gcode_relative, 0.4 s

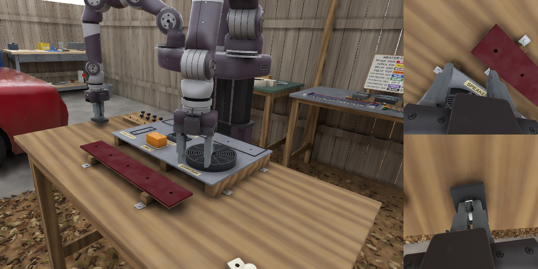R 290 -431 45, 0 0 -100, 99 10 0, 11. L 416 320 133, 0 0 -100, 50 -87 0, 55. Base. Camera 834 717 413, -70 -63 -35, -68 73 5

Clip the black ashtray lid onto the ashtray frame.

T1 G91 G1 X10.4 Y71.7 Z35.2 A-0.2 B-0.3 C-0.8 S0.0
T2 G91 G1 X-0.1 Y0.3 Z-0.1
